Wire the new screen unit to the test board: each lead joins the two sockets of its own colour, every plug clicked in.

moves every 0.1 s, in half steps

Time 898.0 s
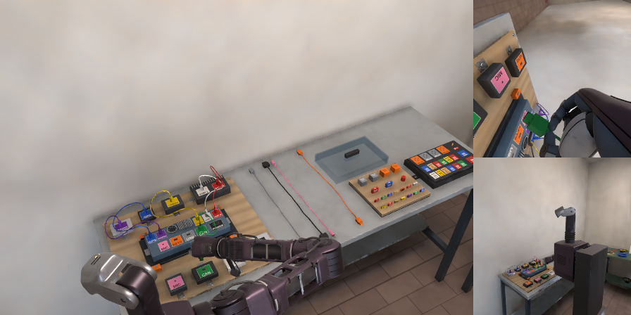C541 R453786471477566571403486482000t514530591i516544592m505538552r492536547l482535543e541735419

R497508516541488496500
R497512516539488498500
R495530515537488497500
R496548513534490498500
R499562510521494499500
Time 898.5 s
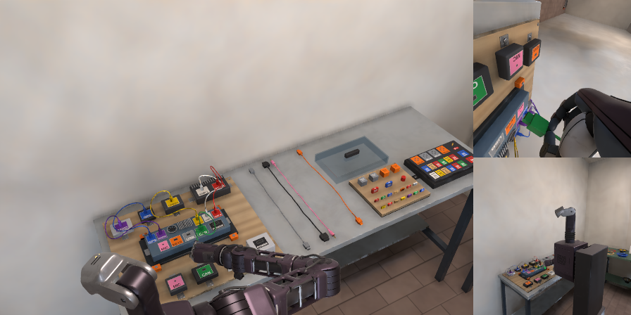C541 R452792475470542585405495469000t514530591i516544592m505538552r492536547l482535543e540748414

R501566504
R500544500
hold
hold
hold
R499502502
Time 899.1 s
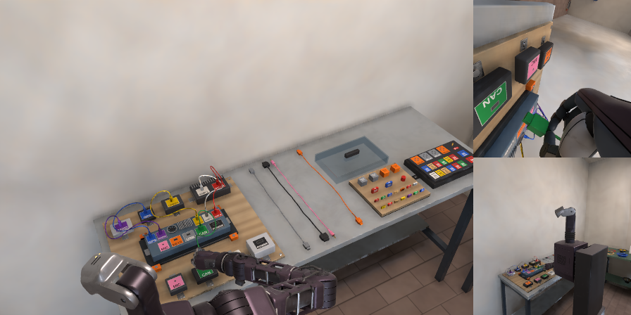C541 R452799475470541586405496469000t514530591i516544592m505538552r492536547l482535543e538757410

R499504502
R496522507499494502500
R494540511499488504500
R494550513498484506500
R494546511498486506500e473534500
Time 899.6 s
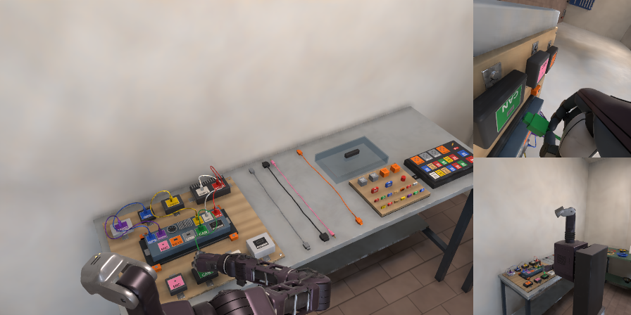C541 R451807477462541583408493461000t514530591i516544592m505538552r492536547l482535543e535760411

R496532507499492504500
hold
hold
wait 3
R499500502
R501500504
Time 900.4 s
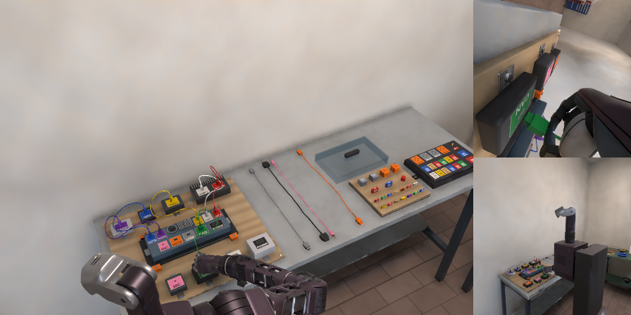C541 R451809477460540582409492459000t514530591i516544592m505538552r492536547l482535543e532763411

hold
hold
hold
R498504499
R499506497
R499508497
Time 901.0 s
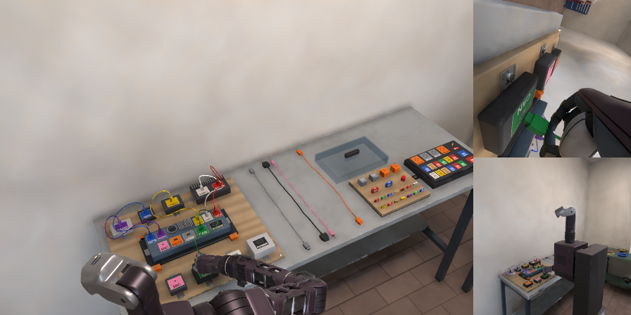C541 R451810477460540582409492459000t514530591i516544592m505538552r492536547l482535543e532764411

R499510497
R499508496
R502506492
R506504489
R506504489i500493496
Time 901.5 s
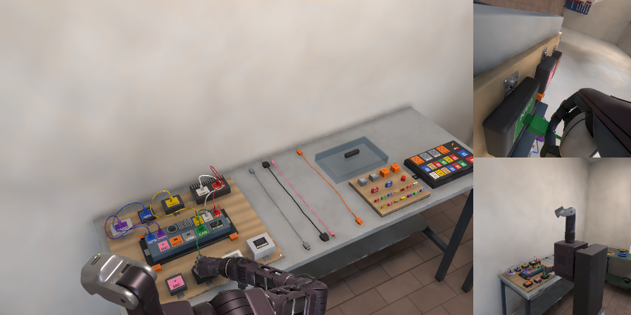C541 R451811476460540582409492459000t514531591i516545592m505538552r492536547l482535543e532764409

R504506489t502508496i501492496
R503506490t502510495i502491495
Rt502511494i502490494
R501506498t503512494i502489493
Rt504513493i503487492
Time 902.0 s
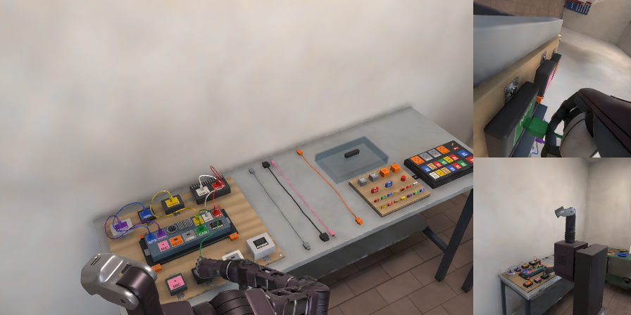C541 R452811474460540582409492459000t513531591i516545592m505538552r492536547l482535543e533764408

Rt503513493
hold
hold
hold
R502510501499500504500
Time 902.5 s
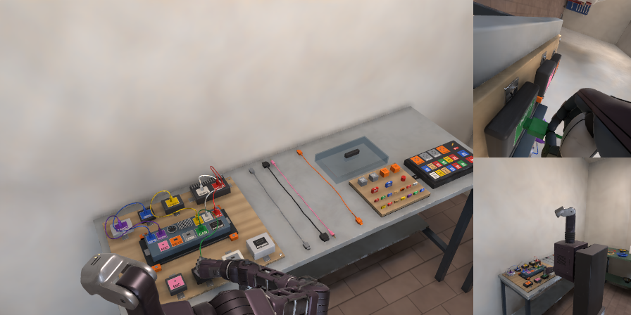C541 R452811474460540582409492459000t512531591i516545593m505538552r492536547l482535543e533765408

R504514499498500508500
R504518499498500508500
R503522499
hold
hold
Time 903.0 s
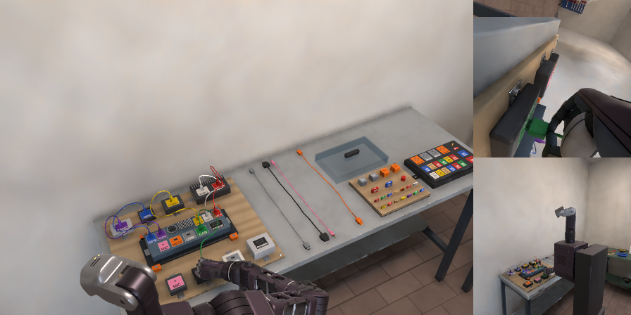C541 R452812474458538582410487459000t512531591i516545593m505538552r492536547l482535543e532767406

R502518501
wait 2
R501524503497502503500
R503526503494502504500
R504526501
hold
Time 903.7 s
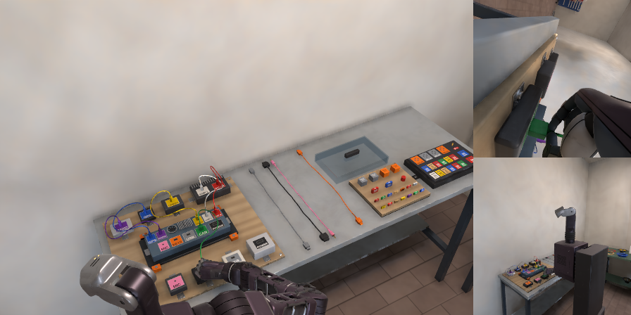C541 R452813474457539582410484460000t511531591i515545593m505538552r492536547l482535543e531768405

R502518501498500499500
hold
hold
R501510503t502507497i501493496
R501502503t500499500i500499500
R501500503t500498500i500502500
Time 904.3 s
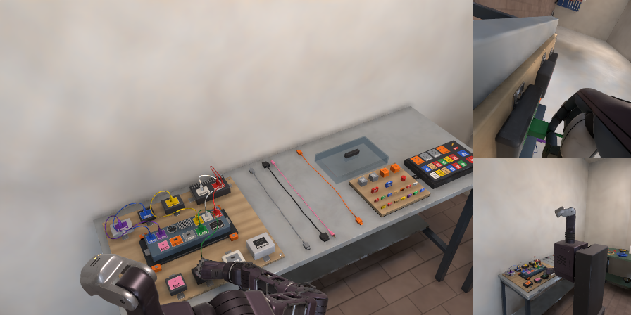C541 R453813474457539581410484460000t512531591i515545593m505538552r492536547l482535543e532768405

Rt500495500i500504500
Rt501494500i499508499m500499502r500500501l500500501
Rt502497500i499507499m500499506r500497503l501497503
Ri499504499m500498506r500499504l500499503
Ri500500499m500499506r500498504l500499505
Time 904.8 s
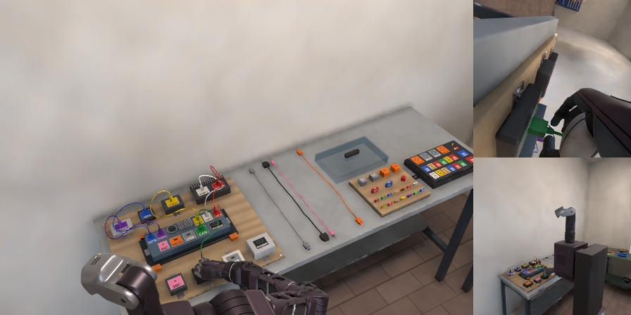C541 R453813474457539581410484460007t513526591i515554592m505537557r492534549l482533545e532768405

Rt501500500i500499500m500500504r500500505l500499504
R502496492m500501503l500500502
R512486476i500499500m500500502l500500501
R517470466m500500501r500500502l501500501
R519454468m500500501
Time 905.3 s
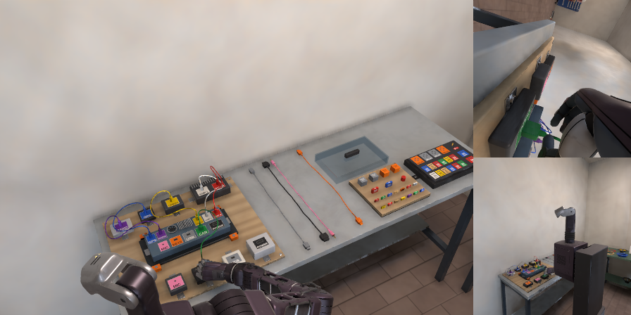C541 R455810471457540581410484460006t514526591i515553592m505536562r492534555l482533549e536765403

R511432480
R505408491l500500501
R501402498
R500412500
R497440501
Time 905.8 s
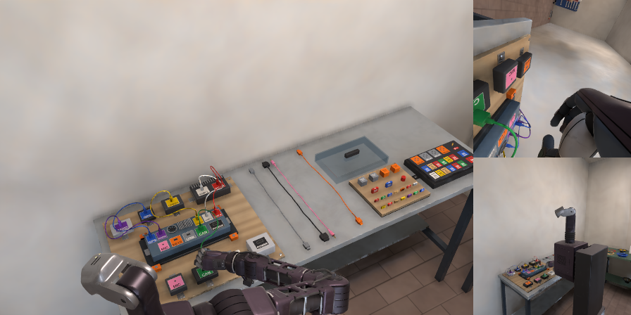C541 R456789468457540581410484460006t514526591i515553592m505536562r492534556l482533550e545751405

R497472501
hold
hold
hold
hold
B500499500
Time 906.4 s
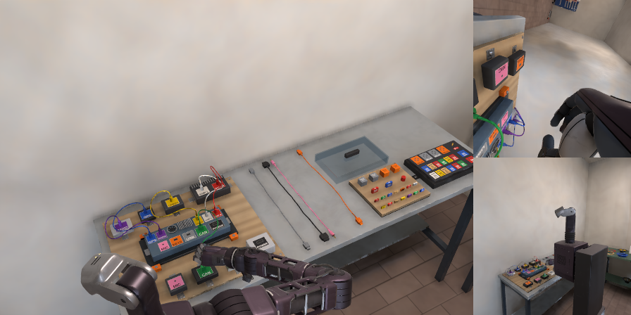C541 R456786468457539581410484460006t514526591i515553592m505536562r492534556l482533550e546748406

B501496500
B502491500
B503486500
B504482500
R500500500 B505478500
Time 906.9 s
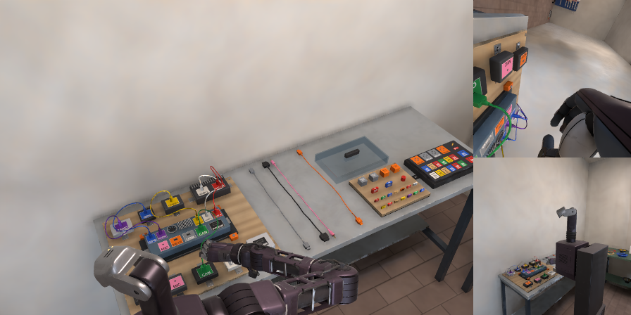C541 R462786472457539581410484460006t514526591i515553592m505536562r492534556l482533550e550748409

B506474500
B506470500
B507466500
B508462499
B509458499
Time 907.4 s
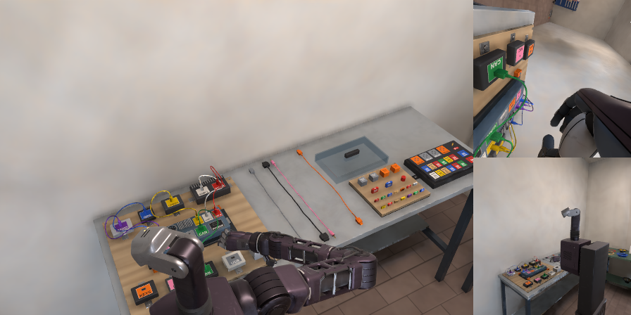C541 R475786481457539581410484460006t514526591i515553592m505536562r492534556l482533550e565748419

B510454500
B511451500
B511449499
B512446499
B512444500
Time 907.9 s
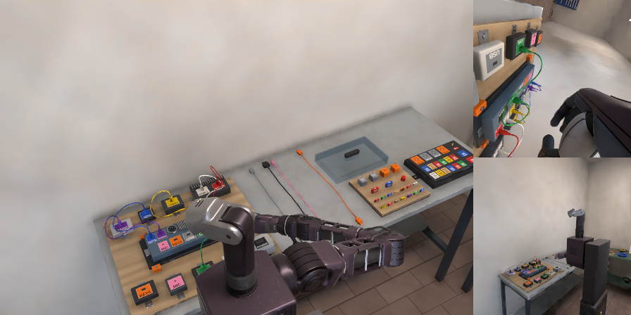C541 R500786499457539581410484460006t514526591i515553592m505536562r492534556l482533550e587748435

B513442500
B513440500
B513438499
B513438499
B514437499
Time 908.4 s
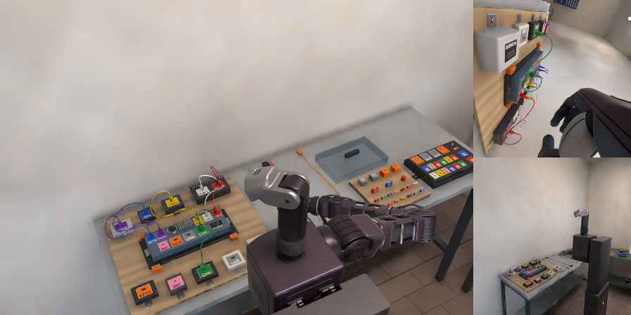C541 R526786517457539581410484460006t514526591i515553592m505536562r492534556l482533550e615748454

B514436500
B514436500
B514437500
R497500497 B514436499
B513438499
